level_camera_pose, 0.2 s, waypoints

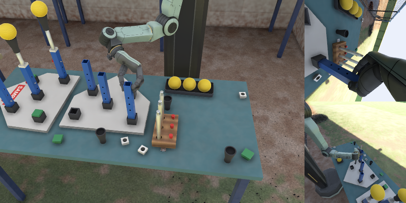R -128 760 851, -9 48 -87, 99 17 0, 25, tips 22 33 148, 25 79 151, 4 75 150, -17 70 146. Base. Camera 991, -2 71 71, 100 3 0
R468690463491548413599517500025t500500500i500500500m500500500r500500500 B500500500

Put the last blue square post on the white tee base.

R468691463491548413599517500010t498533487i501485496m501488495r501493497
